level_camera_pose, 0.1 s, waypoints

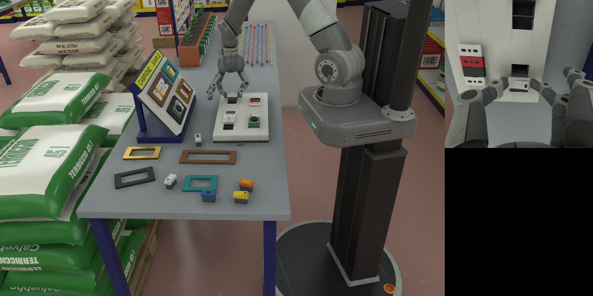R -3 705 1510, -1 100 -6, -100 -1 9, 39, tips 0 -32 175, 30 96 176, 0 30 178, -30 108 170. Base. Camera 773, -4 55 84, 100 7 0
R499676627499600494400499509039t500500500i500500500m500500500r500500500 B500500500

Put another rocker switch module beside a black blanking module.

R499677627500600496400500509024t500514495m500477492r500500499
